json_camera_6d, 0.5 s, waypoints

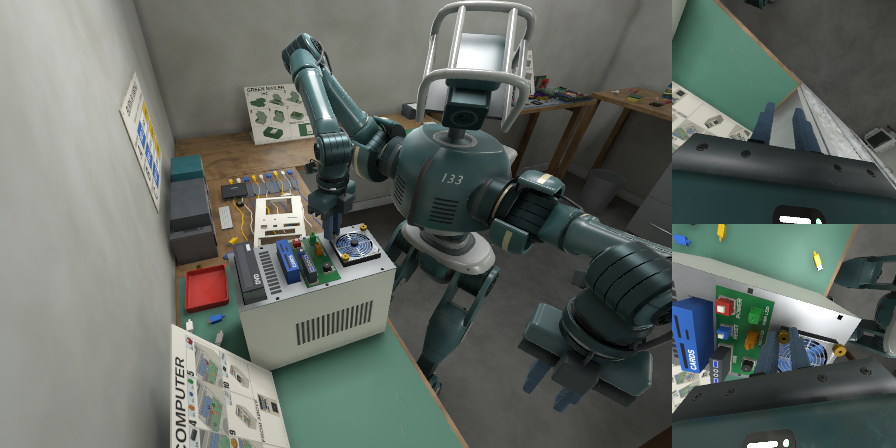R -9 19 776, -2 80 60, 63 -46 63, 16. L 277 221 435, -2 79 61, 78 39 -49, 27. Base. Camera 759, 2 -80 -60
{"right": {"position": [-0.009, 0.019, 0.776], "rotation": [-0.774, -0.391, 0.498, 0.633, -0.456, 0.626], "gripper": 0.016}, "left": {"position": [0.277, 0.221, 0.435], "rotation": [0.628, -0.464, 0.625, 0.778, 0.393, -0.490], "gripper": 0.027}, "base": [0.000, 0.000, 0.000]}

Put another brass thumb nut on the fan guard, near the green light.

{"right": {"position": [-0.011, 0.020, 0.777], "rotation": [-0.996, 0.040, -0.080, -0.088, -0.600, 0.795], "gripper": 0.031}, "left": {"position": [0.277, 0.220, 0.435], "rotation": [0.628, -0.464, 0.625, 0.778, 0.393, -0.490], "gripper": 0.027}, "base": [0.000, 0.000, 0.000]}
